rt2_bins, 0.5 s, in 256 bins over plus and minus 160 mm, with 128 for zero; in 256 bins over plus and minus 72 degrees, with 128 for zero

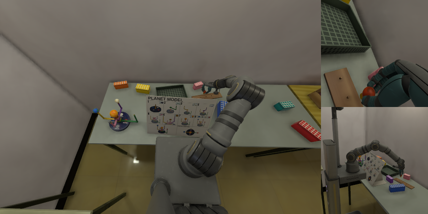R 561 -178 88, 0 0 -100, 81 59 0, 15, tips 13 24 104, 18 51 105, 3 52 105. Base. Camera 8 159 752, 52 1 -86, 2 -100 0

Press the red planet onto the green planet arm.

0 106 205 184 128 128 128 254 128 128 128 128 128 128 128 128 128 128 128 128
